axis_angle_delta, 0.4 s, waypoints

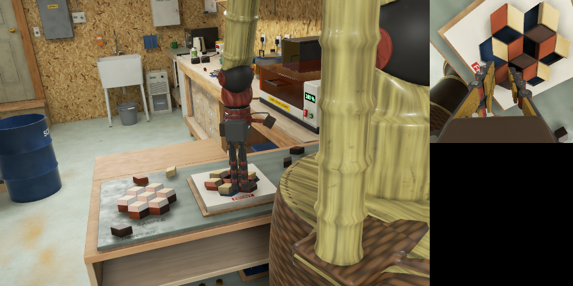R 477 -52 64, 0 1 -100, 67 -74 -1, 24. Base. Camera -221 449 499, 80 -49 -35, -55 -83 -7

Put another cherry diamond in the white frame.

position: 0.0 0.0 -0.5; rotation: -0.16 -0.65 -0.74 0.5; gripper: 4.0
base: 0.0 0.0 0.0
